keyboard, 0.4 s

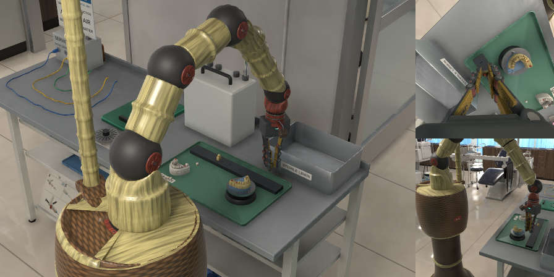R 219 1232 1763, 0 100 0, -96 0 -28, 17. Base. Camera 1355, 0 54 84, 100 0 0

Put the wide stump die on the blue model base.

> a23 r2 s1 k1 e44 x6
